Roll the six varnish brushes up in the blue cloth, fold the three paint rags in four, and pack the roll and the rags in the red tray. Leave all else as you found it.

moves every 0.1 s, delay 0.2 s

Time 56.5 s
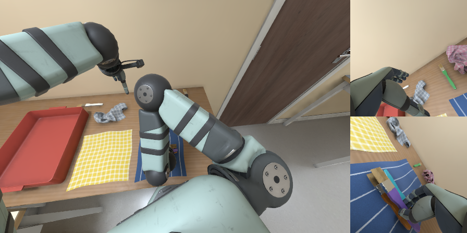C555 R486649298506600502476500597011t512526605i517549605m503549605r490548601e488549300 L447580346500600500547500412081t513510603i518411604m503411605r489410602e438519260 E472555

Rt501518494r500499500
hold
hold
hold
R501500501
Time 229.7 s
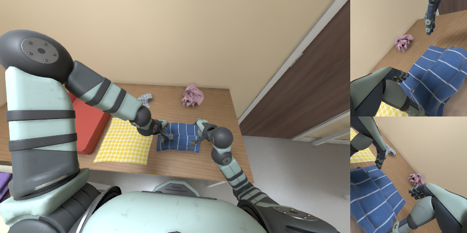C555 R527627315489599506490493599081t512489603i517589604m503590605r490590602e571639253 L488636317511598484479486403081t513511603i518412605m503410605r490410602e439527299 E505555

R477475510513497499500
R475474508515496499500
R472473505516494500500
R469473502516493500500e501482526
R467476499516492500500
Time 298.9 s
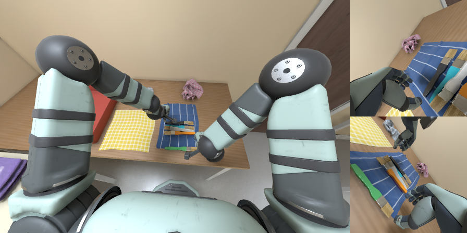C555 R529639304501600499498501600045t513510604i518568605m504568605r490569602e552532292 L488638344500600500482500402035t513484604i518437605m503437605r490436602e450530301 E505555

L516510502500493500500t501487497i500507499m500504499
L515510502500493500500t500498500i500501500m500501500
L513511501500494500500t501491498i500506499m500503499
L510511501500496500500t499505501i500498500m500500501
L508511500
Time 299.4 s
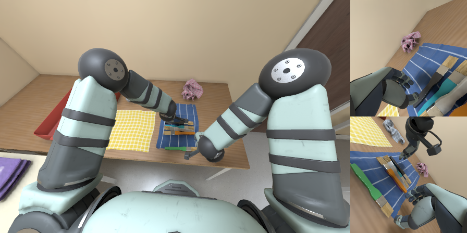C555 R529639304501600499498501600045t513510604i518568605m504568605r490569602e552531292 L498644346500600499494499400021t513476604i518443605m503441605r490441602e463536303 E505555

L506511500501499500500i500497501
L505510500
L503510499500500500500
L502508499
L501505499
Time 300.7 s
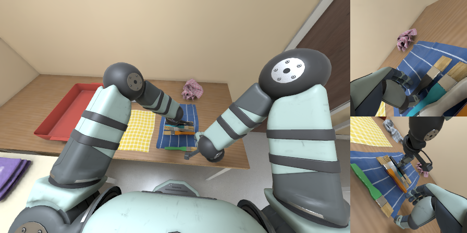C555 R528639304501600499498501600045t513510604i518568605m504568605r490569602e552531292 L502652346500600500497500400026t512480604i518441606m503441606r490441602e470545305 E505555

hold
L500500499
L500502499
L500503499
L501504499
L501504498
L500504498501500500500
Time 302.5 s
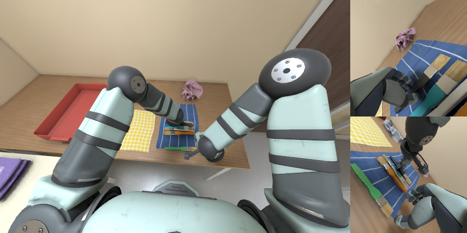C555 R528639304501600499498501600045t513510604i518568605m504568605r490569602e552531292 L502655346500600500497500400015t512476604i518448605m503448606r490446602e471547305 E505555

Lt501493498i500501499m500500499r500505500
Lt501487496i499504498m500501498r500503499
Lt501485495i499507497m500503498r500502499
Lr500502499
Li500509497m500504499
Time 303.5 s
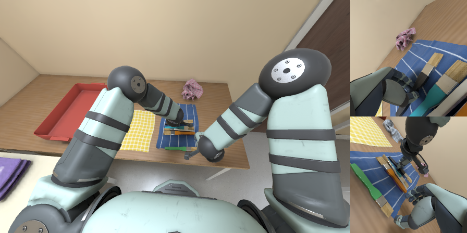C555 R528639304501600499498501600045t513510604i518568605m504568605r490569602e552531292 L502655346500600500497500400011t513474604i518450605m503451605r489452602e471547305 E505555

hold
L500493499500500499500
L500486499
L499484499
L499486498
L500488493500501500500
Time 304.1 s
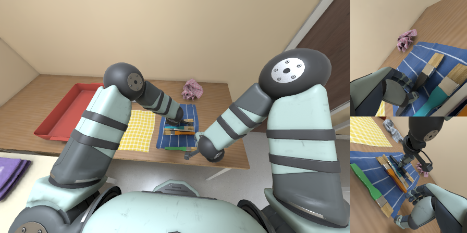C555 R528639304501600499498501600045t513510604i518568605m504568605r490569602e552531292 L502651346500600500497500400011t513474604i518450605m503451605r489452602e470545305 E505555

L499490488499502500500
L498492483500502500500
L498495479500502500500
L499498480
L499500483
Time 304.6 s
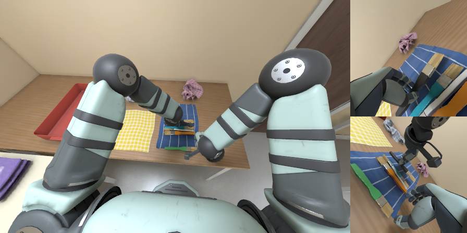C555 R529639304501600499498501600045t513510604i518568605m504568605r490569602e552531292 L502646341500600500495500400011t513474604i518450605m503451605r489452602e468539303 E505555

L499502485t498487496
L499503487
L499502492
hold
hold
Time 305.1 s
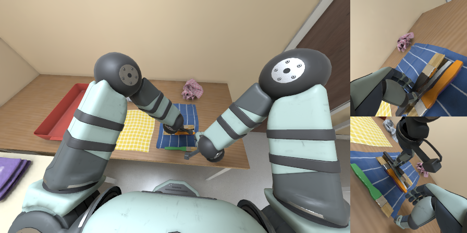C555 R528639304501600499498501600045t513510604i518568605m504568605r490569602e552531293 L501647333500600500494500400011t512474604i518451605m503451605r489452602e470537301 E505555

hold
L500500503500501500500
L500500508500502500500
L500501510501503500500
L500503509501503500500
L500504506500502500500
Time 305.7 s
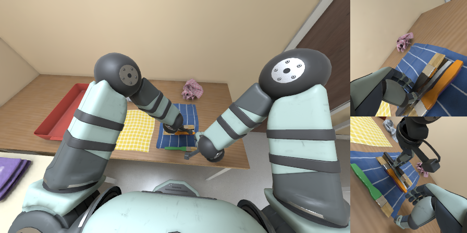C555 R528639304501600499498501600045t513510604i518568605m504568605r490569602e552532293 L501647335500600500492500400011t512474604i518451605m503451605r489452602e470538302 E505555

L501505503500502500500
L500507501
L500507500
L500504499
L500501499
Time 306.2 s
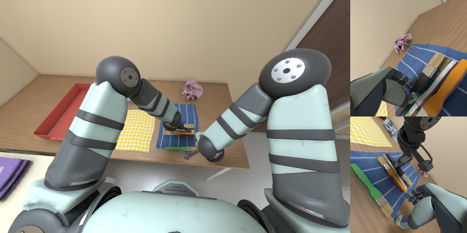C555 R528639304501600499498501600045t513510604i518568605m504568605r490569602e552531292 L502650338500600500488500401011t512474604i518451605m503451605r489452602e469541303 E505555

hold
hold
hold
hold
L500501499
L500502499
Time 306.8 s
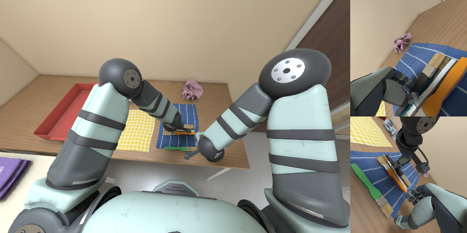C555 R528639304501600499498501600045t513510604i518568605m504568605r490569602e552531293 L502651338500600500488500401011t512474604i518451605m503451605r489452602e469542304 E505555

L500502499
L499501499
L499501499
L499502499
L500499499
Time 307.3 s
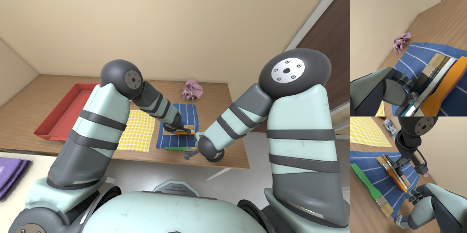C555 R528639304501600499498501600045t513510604i518568605m504568605r490569602e552532292 L502652338500600500488500401011t512474604i518451605m503451605r489452602e469542304 E505555

hold
hold
hold
hold
hold
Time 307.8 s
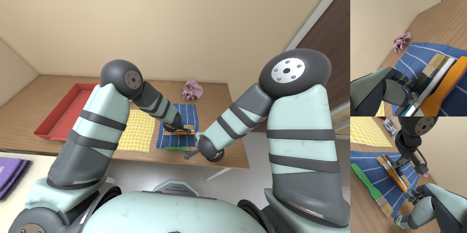C555 R528639304501600499498501600045t513510604i518568605m504568605r490569602e552532292 L502652338500600500488500401011t512474604i518451605m503451605r489452602e469542304 E505555

hold
Lt499490497i500505498m501502499
L500500500t500497499i500502499m500501499r500501500
Lt500501500i500499500m500499500r500499500
L499499500
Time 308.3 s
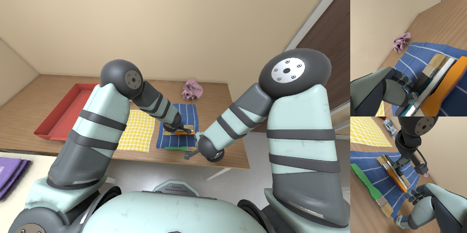C555 R528639304501600499498501600045t513510604i518568605m504568605r490569602e552531292 L502652338500600500488500401011t512474604i518450605m503451605r489452602e469542304 E505555

L499499500i500499500m500499500r500499500
L500499501t500501500i500499500m500498500r500498500
L500498500t500503500i500497500m500497500r500497500
L500496499t500504500i500497500m500497500r500497500
L500490499t500502500i500497500m500496500r500496500
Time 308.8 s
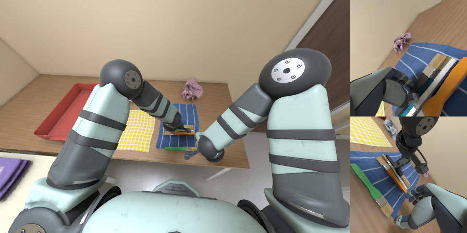C555 R528639304501600499498501600045t513510604i518568605m504568605r490569602e552531292 L502652339500600500488500401015t512477604i518449605m503449605r489450602e469542304 E505555

L500485500t500499500i500498500r500495500
L499482499i500498500
L499482499
L500488499
hold
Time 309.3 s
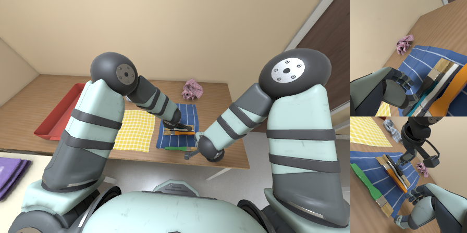C555 R528639304501600499498501600045t513510604i518568605m504568605r490569602e552532292 L502646339500600500488500401021t512478604i518445605m503444605r489444602e468538302 E505555

hold
hold
L500500497500499500500t500504500i500496500m500496500r500496500
L501500494t500507500i500493500m500492500r500493500
L502500493500499500500t500510500i500490500m500490500r500490500
L501500494500498500500t500511500i500489500m500489500r500489500
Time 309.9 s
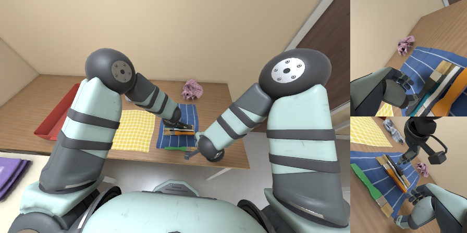C555 R529639304501600499498501600045t513510604i518568605m504568605r490569602e552531292 L502644339500600500489500401022t512478604i518443605m503444605r489443602e467535301 E505555

L501500495t500512500i500489500m500489500r500489500
L501500495500499500500t500512500i500489500m500489500r500489500
L501501495500498500500t500512500i500489500m500489500r500489500
L501501495t500511500i500489500m501489500r500489499
L502501495500499500500t500511499i500489500m501489500r500490499
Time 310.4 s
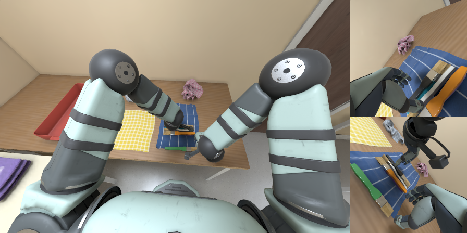C555 R528639304501600499498501600045t513510604i518568605m504568605r490569602e552531293 L503644336500600500491500400054t512494605i518427605m503427605r489426603e469536300 E505555

L501501496500499500500m500492500r500493500
L501502496500498500500
L501502496
L501501497500499500500
L500501498
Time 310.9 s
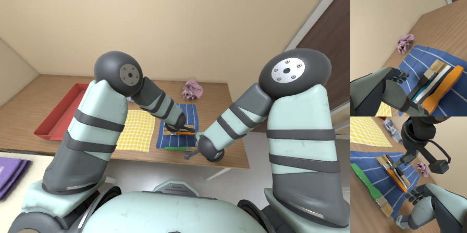C555 R528639304501600499498501600045t513510604i518568605m504568605r490569602e552532293 L503645334500600500494500400081t512508604i518412605m503413605r489412602e472536300 E505555

L500502498
L500503498
L501504498e499506504
L501504498e496508506
L500504498e495509506
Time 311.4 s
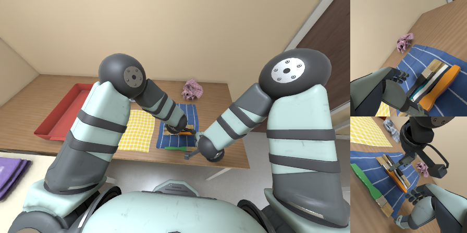C555 R528639304501600499498501600045t513510604i518568605m504568605r490569602e552532293 L504647333500600500495500400081t512509604i518413605m503412605r489412603e473538300 E505555

L500504498e496509506
L500504498
L500505498
L500507499
L500508499
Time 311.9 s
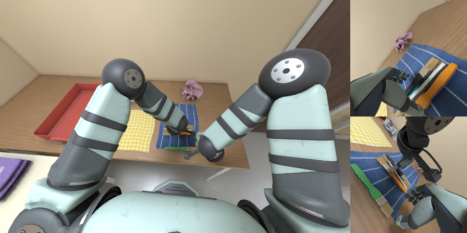C555 R528639304501600499498501600045t513510604i518568605m504568605r490569602e552532293 L504649332500600500495500400081t512509604i518413605m503412605r489412603e471542303 E505555

L499508498
L499508498
L500505499
hold
hold
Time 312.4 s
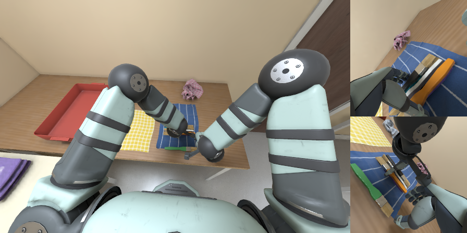C555 R528639304501600499498501600045t513510604i518568605m504568605r490569602e552532293 L504654332500600500495500400081t512509604i518413605m503412605r489412603e473545304 E505555

Lt501495501i500502501m500501500r500501500
Lt501492501i500506501m500505500r500504500
Lt500489501i500509501m500508500r500508500
Lt500489500i500509500m500510500r500510500
Lt500496500m500511500r500511500
Lt500497500m500505500r500504500
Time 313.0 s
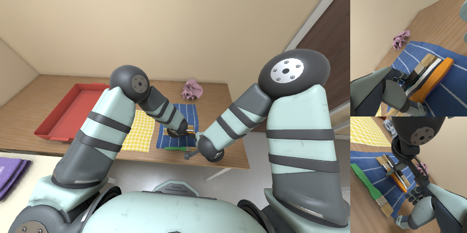C555 R528639304501600499498501600045t513510604i518568605m504568605r490569602e552532293 L504654332500600500495500400070t513501605i518420607m503417605r489416603e473546304 E505555

Lt500502500i500499499m500504500r500504500
Lt500494500i500496500m501500500
Lt500492500i500498500m500501500
hold
hold
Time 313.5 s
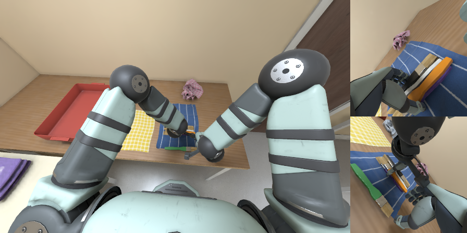C555 R528639304501600499498501600045t513510604i518568605m504568605r490569602e552532293 L504654332500600500495500400059t513496605i518424606m503426605r489426603e473546304 E505555

Lt500496500i500502500m500501500r500502500
Lm500502500
Lt500496500r500501500
hold
Lt500495500i500501500
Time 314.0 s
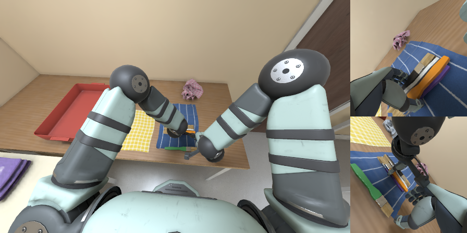C555 R528639304501600499498501600045t513510604i518568605m504568605r490569602e552532293 L504654332500600500495500400053t513491605i518424606m503427605r489427603e473546304 E505555

hold
Lm500502500
Lt500496499i500501500
hold
Li500502500
Lt499504500i500503500m500501500
Li500504500
Lt499504500i500504500
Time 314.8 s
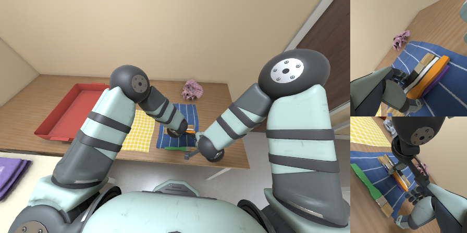C555 R528639304501600499498501600045t513510604i518568605m504568605r490569602e552532293 L504654332500600500495500400052t513491604i518424606m503427605r489427603e473546304 E505555

Li500504499
Lt500499500i500504499
hold
hold
Lt500499500i499500500m500499500r500499500
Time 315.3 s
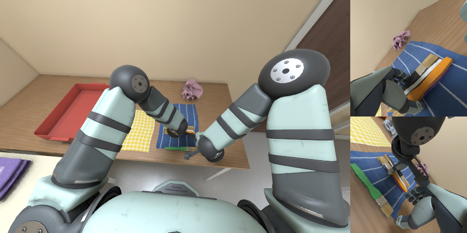C555 R528639304501600499498501600045t513510604i518568605m504568605r490569602e552532293 L504654332500600500495500400054t512495604i518429605m503428605r489428603e473546304 E505555

Lt500502500i500496500m500496500r500495500
Lt500507500i500491501m500493500r500492500
hold
Lt500504500
hold
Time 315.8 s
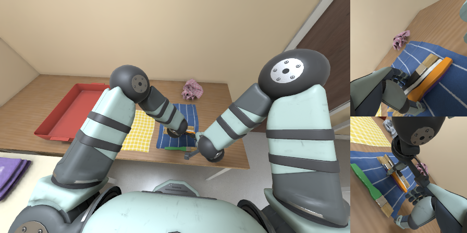C555 R528639304501600499498501600045t513510604i518568605m504568605r490569602e552532293 L504654332500600500495500400064t512499605i518422606m503423606r489422603e473546304 E505555

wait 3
L500498499
L500497499
L499496499
L499496499
L500492499
L500486499
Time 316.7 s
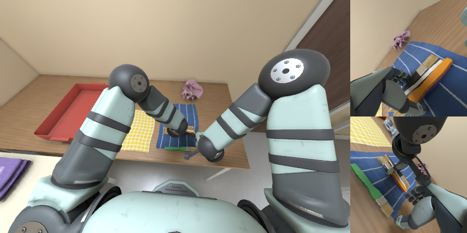C555 R528639304501600499498501600045t513510604i518568605m504568605r490569602e552532293 L504653332500600500495500400068t512501604i518420606m503421605r489420603e473545304 E505555

L500482499
L499480499
L499484499
hold
hold
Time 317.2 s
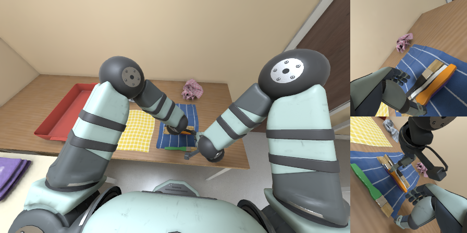C555 R528639304501600499498501600045t513510604i518568605m504568605r490569602e552532293 L504646332500600500495500400068t512501604i518420606m503421605r489420603e471539302 E505555

hold
hold
R498500499t500501500i500499500r500499500 L493497499500505500500i500499500
R497501500t500505500i500496500m500496500r500496500 L486494499500510500500t500496500i500502500m500504500r500503500
R496501500i500495500m500495500r500495500 L483493500501512500500t500492500i500506500m500507500r500507500
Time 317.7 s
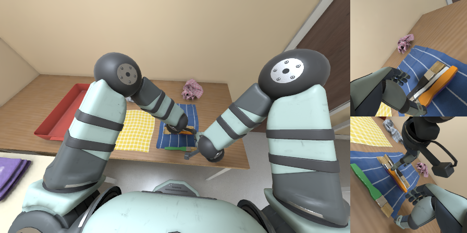C555 R528639304500600499498501600045t513511604i518568605m504568605r490569602e552532293 L504644332500600500494500400068t512501604i518420606m503421605r489420603e470537301 E505555

R495501500500501500500t500505500i500495500m500495500r500495500 L482493500501513500500t500490500i500510500m500510500r500510500
R494502500t500504500i500496500m500495500r500496500 L482493500500515500500t500489500i500510500m500510500r500511500
R494502500501501500500t500507499i500496499m500498500r500497500 L482494500499515500500t500496500i500509500m500505500r500504500
R493502500t500499500i500499500r500499500 L482494499500516500500t500497500i500503500m500504500r500504500
R492502499t500501500i500499500m500499500r500499500 L481494499500517500500t500501500m500501500
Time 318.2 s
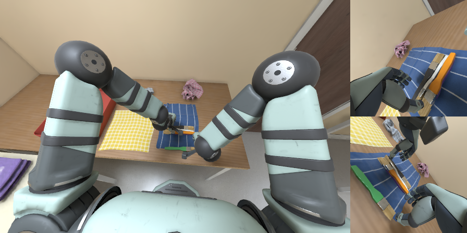C555 R526640305500600499499501600033t513517604i518562605m504562605r490562602e549533293 L495641333500600500470500405046t512490605i518430606m503432606r489431603e455532302 E505555

R490503499500501501500t501511498i500493499m500496499 L481495498500517500500t501491499i500504499m500504499
R489504499t500500501i500499500m500499500 L482495497500517500500t500499500i500502500m500501500
R487504498500501500500i500502500 L482496495500518500500t500496500i500503500m500501500e460505493
R484504498t499494501 L482496493500519500500t500502500i500499500m500499500
R482504498500501500500e487511502 L482496490500519500500
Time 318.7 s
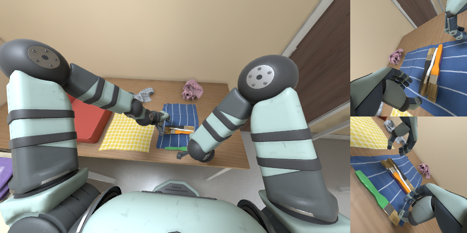C555 R521642305500600500500500600024t513522604i518558605m504559605r490561602e543535293 L485638332500600500441500419038t513486604i518435605m503435605r489434603e434531300 E505555

R482505498e492515506 L483496488501518500500
R484505497500501500500e491515505 L485497487501518500500
R485505498e491515504 L487498487500519500500
R487505498501501500500e494516505 L489499487500518501500
R490505498e495515504 L491499488500517501500
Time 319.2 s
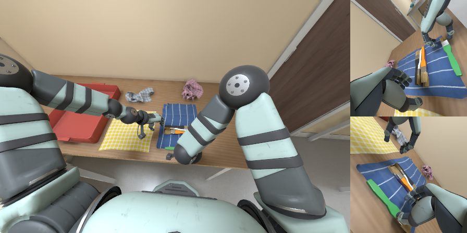C555 R512645305500600500502500600031t513518605i518561605m504560605r490561602e536540295 L475637327501600500417501444040t513487604i518434605m503435605r489434603e416533294 E505555

R493506498 L493499488500517500500
R494505498 L494499489500517500500
R495505498 L494500489500516501500
R495505499 L495500489500515501500
R496505499 L496499489500514500500
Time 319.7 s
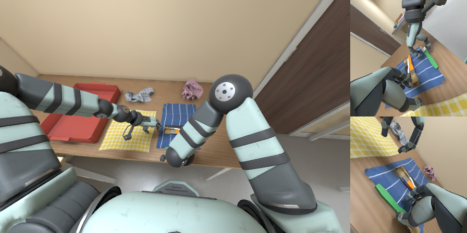C555 R506648304500600500503500600031t513518605i518561605m504560605r490561602e532546296 L471636321500600500403501474040t513487604i518434605m503435605r489434603e410533291 E505555

R498505499 L497499489500514500500
R498505498 L498500489500513500500
R499504498 L500500491500511500500
L500499494500507500500
hold
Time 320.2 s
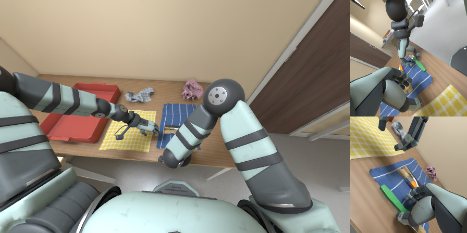C555 R504651304500600500503500600031t513518605i518561605m504560605r490561602e529549296 L468636315501600500400501500040t513487604i518434605m503435605r489434603e411532290 E505555

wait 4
L502500499
hold
hold
hold
R500501499
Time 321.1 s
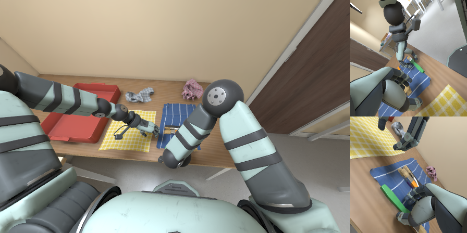C555 R504651304500600500503500600031t513518605i518561605m504560605r490561602e529550296 L468637315501600500400501505040t513487604i518434605m503435605r489434603e411532291 E505555

R500502499
R501503499
R501504500500501501500
R501504500
R501503499
R501503499
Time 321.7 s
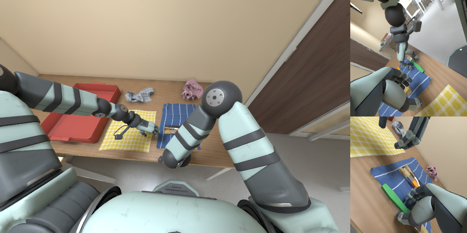C555 R504653304500600500503500600031t513518605i518561605m504560605r490561602e528551296 L468637315501600500400501505040t513487604i518434605m503435605r489434603e411532291 E505555

R501503499e505508504
R500503499499500500500e508508505
hold
hold
L501499498
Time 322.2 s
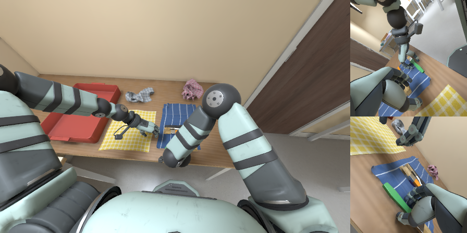C555 R504655304500600500503500600031t513518605i518561605m504560605r490561602e530554298 L468636315501600500400501505040t513487604i518434605m503435605r489434603e411532291 E505555

hold
Rt500505500i500498500m500497500r500496500
Rt500506500i500496500m500496500r500495500
Rt500506500m500496500r500495500
Rt500505500i500496500m500496500r500495500
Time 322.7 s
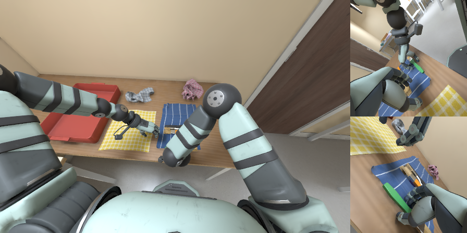C555 R504655304500600499503501600029t513518605i518561605m504560605r490560602e530554298 L469636314501600500400501505040t513487604i518434605m503435605r489434603e411532291 E505555

Rt500504500i500496500m500496500r500495500
Rt500504500i500496500m500496500r500495500
Rt500505500i500495500m500495500r500495500
Rt500505500i500495500m500495500r500495500
Rt500500499i500497500m500495500r500494500
